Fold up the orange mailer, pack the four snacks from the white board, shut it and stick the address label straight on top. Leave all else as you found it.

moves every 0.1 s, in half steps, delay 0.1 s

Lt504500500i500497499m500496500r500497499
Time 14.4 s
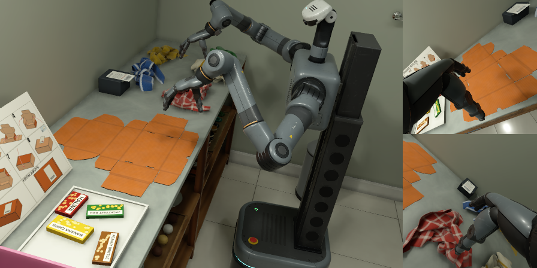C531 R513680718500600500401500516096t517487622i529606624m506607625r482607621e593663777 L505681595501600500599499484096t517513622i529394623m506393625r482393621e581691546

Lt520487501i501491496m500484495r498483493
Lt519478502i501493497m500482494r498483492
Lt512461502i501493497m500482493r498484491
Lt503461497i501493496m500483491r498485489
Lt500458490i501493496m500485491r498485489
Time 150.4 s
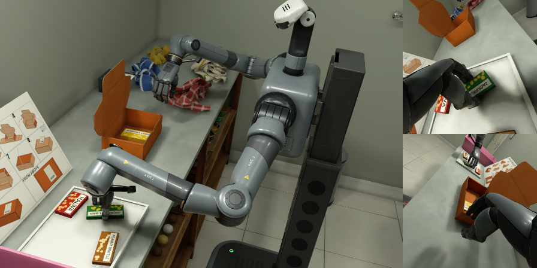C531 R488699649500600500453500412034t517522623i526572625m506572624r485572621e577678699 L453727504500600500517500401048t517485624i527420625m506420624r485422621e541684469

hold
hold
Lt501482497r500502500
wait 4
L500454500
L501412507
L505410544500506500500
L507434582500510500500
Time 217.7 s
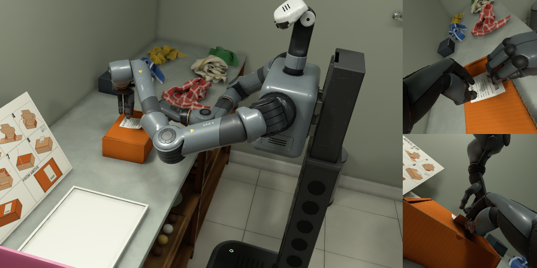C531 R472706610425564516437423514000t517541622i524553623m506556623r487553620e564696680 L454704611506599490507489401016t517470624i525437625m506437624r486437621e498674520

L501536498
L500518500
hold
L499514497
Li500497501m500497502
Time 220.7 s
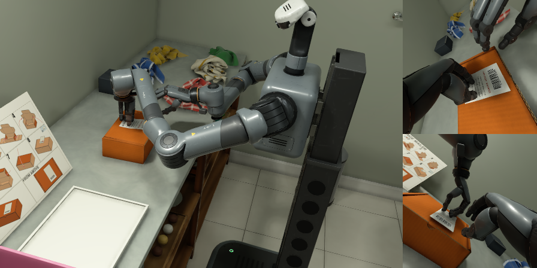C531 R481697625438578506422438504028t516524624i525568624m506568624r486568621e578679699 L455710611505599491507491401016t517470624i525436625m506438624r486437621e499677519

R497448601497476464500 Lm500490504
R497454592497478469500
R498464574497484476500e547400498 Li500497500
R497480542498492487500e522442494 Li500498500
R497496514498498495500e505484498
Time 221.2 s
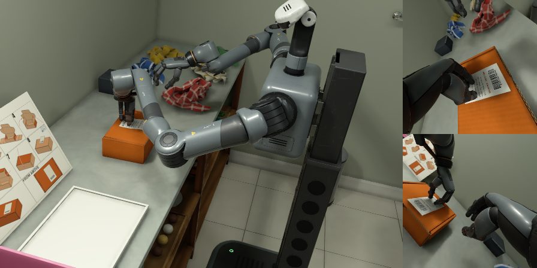C531 R483684650464593495408463485026t517526623i525568624m506568624r486568621e597642707 L455710611505599491508491401016t517470624i525436625m506438624r486437621e499676519

Re498500499 Lm500489504
hold
hold
Li500499501
Lm500488504
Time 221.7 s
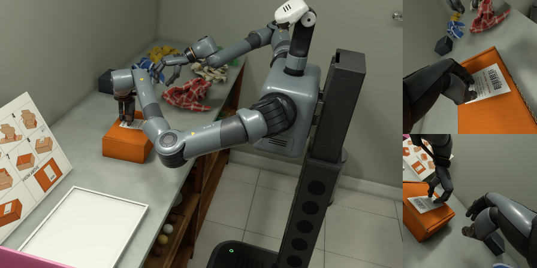C531 R483683651466594494408465484026t517526623i525568624m506568624r486568621e598639707 L455710612505599491508491401016t517470624i525436625m506438624r486437621e499677519

Li500500501
R495504502 Li500500499
R495506502
hold
Li500501500
hold
L501514498
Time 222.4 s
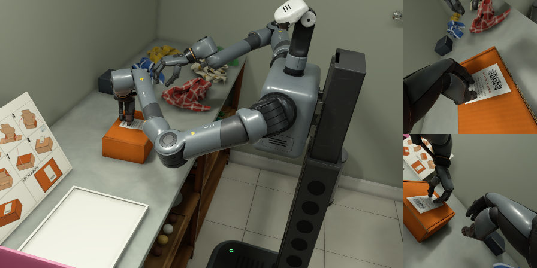C531 R482684651466594494408465484026t517526623i525568624m506568624r486568621e597640707 L455710612505600491508491401016t517470624i525436624m506437624r486437621e499677519

L506500497
L516484495
R499500502 L533486493
L546496491m500501500
L537514491m500508497
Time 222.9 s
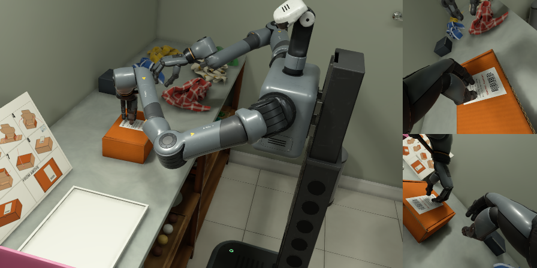C531 R482684652466594494407466484026t517526623i525568624m506568624r486568621e597640707 L458708611506599490507490401021t517470624i525437624m506427628r486437621e499677517

L518526496m500510497
L510508499
L516484495m500503499
L532482492
L544494490
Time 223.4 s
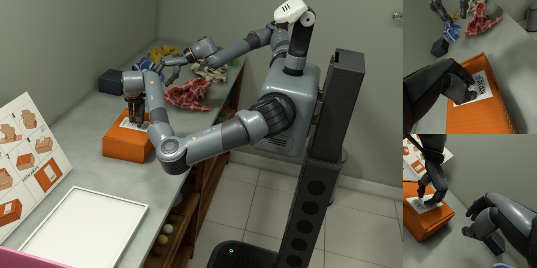C531 R482684652466594494407466484026t517526623i525568624m506568624r486568621e597639707 L465709610506599490507490401016t517470624i525437624m506437625r486437621e501679513

L536514493
L516524495
L500498488503498499500
L492456473504496500500
L481444439510492503500m500499501
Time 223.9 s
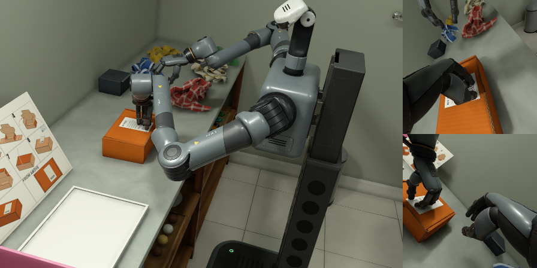C531 R482684652466594494407466484026t517526623i525568624m506568624r486568621e597639707 L471710607506599491508491401016t517470624i525437624m506438624r486437621e503681508

L471458404515486506500
L465474385517484507500
L464476384518484505500
L464476387518484505500
L464476387517484507500
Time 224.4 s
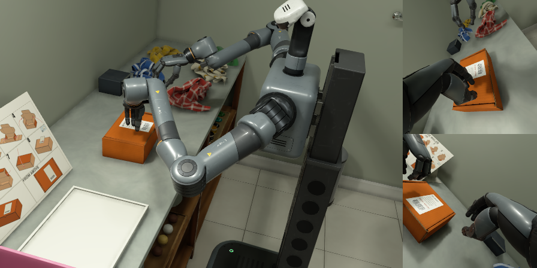C531 R482684651466594494408466484026t517526623i525568624m506568624r486568621e597639707 L464699584501600505520505402016t517470624i525437624m506437625r486437621e514678487

L464476387517484507500
L465478389518484505500
L477486426510488503500
L490494472
L496498498500500500500
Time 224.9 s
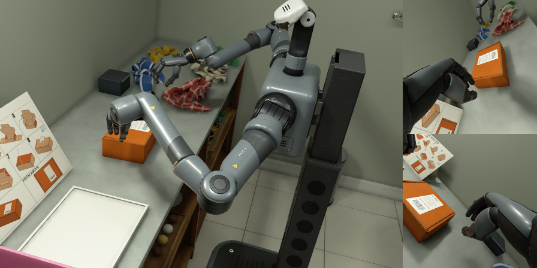C531 R482684651466594494408466484026t517526623i525568624m506568624r486568621e597639707 L456693556493598520533521408016t517470624i525437624m506437625r486437621e531676471

hold
hold
hold
hold
R504490509t500494500i500505500m500505500r500505500 L500490491t500504500i500495501m500496500r500496500
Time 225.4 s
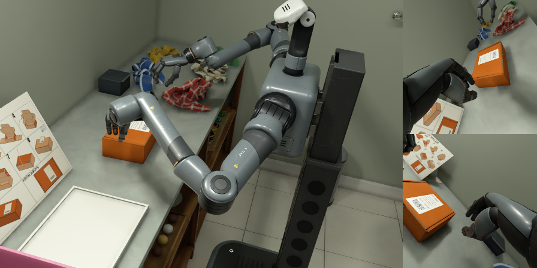C531 R482684651466594494407466484026t517526623i525568624m506568624r486568621e597639707 L455692556493598520533521408016t517470624i525437624m506437625r486437621e531676471

R508478518t500489500i501510500m500511500r499511500 L502480480t500510500i501490501m500490500r499490500
R511472522t500484500i501515500m500516500r499513500 L504474477t500515500i501485500m500485500r499486500
R512472520t500484500i501516500m500516500r499515500 L502474476t500517500i502483500m500483500r499485500
R512472520r499511500 L500474475t500517500i502483500m500484500r498483500
R509474521 L500474475i501489500r499488500e508482490
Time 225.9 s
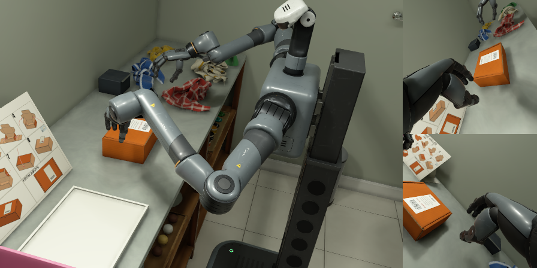C531 R484679656466594494408466484056t517511624i527583625m506583624r484582621e602634706 L455687551493598520533521408045t517484624i526422625m506422625r485423621e532674469

R511474522 L502474476
R510476519 L503476479
R507486513 L502484488
R502494505
hold
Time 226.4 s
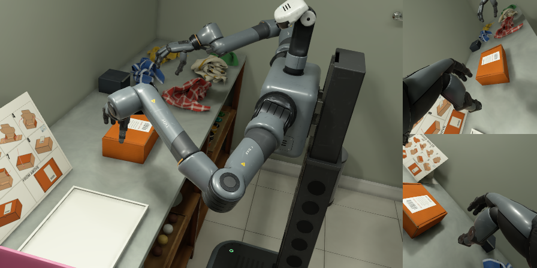C531 R486673661466594494408466484067t517505624i527589624m506588624r484589621e608629704 L456681546493598520533521408067t517495624i527411625m506412625r484411621e534671467

hold
hold
hold
hold
R503498499 L499500497
hold
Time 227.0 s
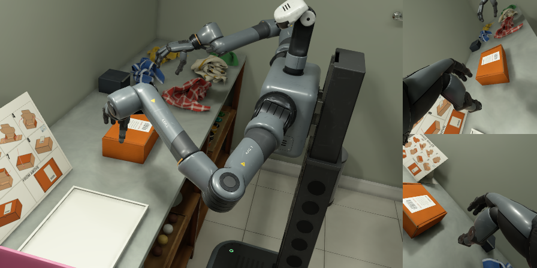C531 R486673661466594494407466484067t517505624i527589624m506588624r484589621e608629704 L456681546493598520533521408067t517495624i527411625m506412625r484411621e534671467

hold
hold
hold
hold
hold
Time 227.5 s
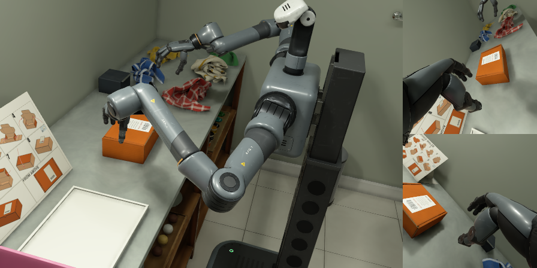C531 R487672661466594494407466484067t517505624i527589624m506588624r484589621e608628704 L456681545493598520533521408067t517495624i527411625m506412625r484411621e534671467

hold
hold
hold
hold
hold
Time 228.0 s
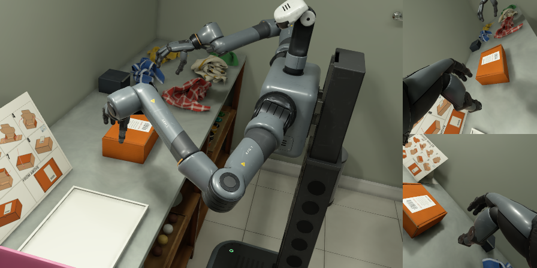C531 R487672661466594494407466484067t517505624i527589624m506588624r484589621e608628704 L456681545493598520533521408067t517495624i527411625m506412625r484411621e534671467

done
